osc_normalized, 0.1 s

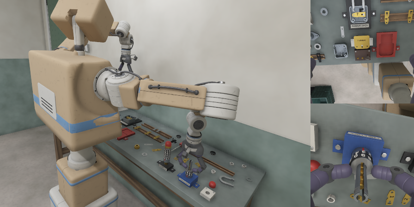R 285 -415 55, 6 1 -100, -16 99 0, 23, tips 0 -21 130, 0 19 130. L 400 204 327, 0 0 -100, 0 -100 0, 126, tips 0 75 146, 0 -74 147. Base. Camera -324 -754 569, 69 65 -32, 70 -71 7

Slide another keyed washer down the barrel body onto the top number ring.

[-0.002, -0.005, -0.002, 0.000, 0.000, 0.000, 0.87, 0.000, 0.000, 0.000, 0.000, 0.000, 0.000, 0.000, 0.000, 0.000, 0.000, 0.000, 0.000, -1.00, 0.000, 0.000, 0.000, 0.000, 0.000, 0.000, 0.000, 0.000, 0.000]
